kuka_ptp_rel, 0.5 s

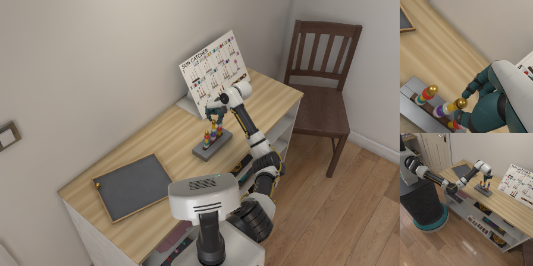R joints 44 59 81 67 -88 -19, 521 -559 965, -1 0 -100, 97 23 -1, 11, tips 15 29 124, 15 65 126, 6 45 62, -10 43 56, -22 42 51. Torso joints 257. Base. Camera -227 303 2063, 48 -50 -72, -72 -70 0

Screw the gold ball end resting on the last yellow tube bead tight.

PTP_REL {A1 0.02, A2 -0.07, A3 -0.02, A4 -0.07, A5 -0.01, A6 -0.01}
GRIP(3.1)
SET_thumb({thumb_x -0.1, thumb_y 5.1, thumb_z -0.1})
SET_index({index_x 1.2, index_y -6.9, index_z -0.8})
SET_middle({middle_x 0.1, middle_y -1.5, middle_z 11.8})
SET_ring({ring_x 0.2, ring_y -3.4, ring_z 11.0})
SET_little({little_x 0.6, little_y -3.1, little_z 8.0})
